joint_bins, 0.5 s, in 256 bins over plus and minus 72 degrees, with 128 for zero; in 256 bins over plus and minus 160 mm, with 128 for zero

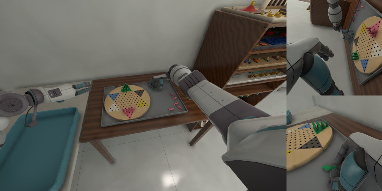R joints 82 30 -26 9 92 -87 -59, 795 -445 7, -35 55 -76, 83 56 2, 8, tips 25 38 133, 26 79 135, 9 55 92. L joints 63 51 -42 115 80 -40 -67, 730 113 267, 72 -24 -66, 12 97 -22, 119, tips 21 14 152, 30 -130 154, 6 -130 154. Torso joints 482. Base. Camera 186 -35 685, 62 -30 -72, -44 -90 0

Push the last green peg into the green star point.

128 128 128 128 128 128 128 22 127 126 129 128 128 128 128 128 128 128 128 128 128 128 128 128 255 128 128 128 128 128 128 128 128 128 128 128 128 128
